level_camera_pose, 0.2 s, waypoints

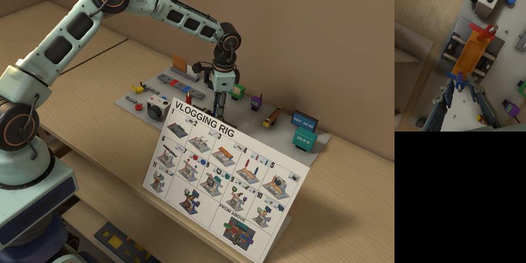R 111 795 934, 0 100 -1, -10 1 99, 34. Base. Camera 912, 3 69 73, 100 -5 0
R528699484500600499490501599034 B500500500

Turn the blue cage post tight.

R528699484500600499443501582034
